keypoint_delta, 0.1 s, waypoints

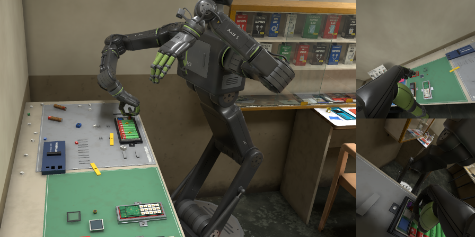R -158 811 1702, 0 100 -1, 97 0 25, 0, tips 17 40 105, 19 51 107, 6 43 73, -9 40 65, -21 40 59. L 4 428 1222, 0 100 0, 83 0 56, 96, tips 15 12 123, 21 -106 124, 4 -106 125, -13 -107 122, -28 -104 102. Base. Camera 840, 3 43 90, 100 -7 0

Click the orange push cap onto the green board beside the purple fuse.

R499508503495499499504499501t501505498i501494498m500500497r500500498l500500498 L499500500 B500499500
